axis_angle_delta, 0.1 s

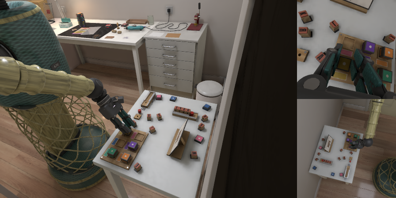R 650 -131 822, 56 -4 -83, -5 -100 1, 31. Base. Camera 991 -583 1427, -33 70 -64, 93 35 -10

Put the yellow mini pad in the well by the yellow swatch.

position: -0.1 0.0 -0.6; gripper: 1.9
base: 0.0 0.0 0.0
